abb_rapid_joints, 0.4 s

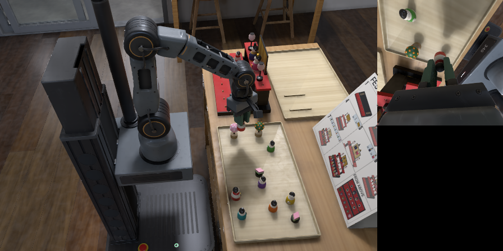R joints -1 -5 130 -6 53 64, 369 -7 127, 3 -8 -100, -86 -51 1, 18. Torso joints 349. Base. Camera 175 -831 962, 0 70 -72, 100 -6 -6
MoveAbsJ [-1.5,-5.3,130.4,-5.7,53.3,64.0], vmax, fine, tool0;
g_MoveTo 18.3;
Set_torso [348.9];
Set_base [0.0,0.0,0.0];

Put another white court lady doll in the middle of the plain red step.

MoveAbsJ [-21.4,-2.4,125.7,-4.7,54.2,63.7], vmax, fine, tool0;
g_MoveTo 12.3;
Set_base [0.1,0.0,0.0];
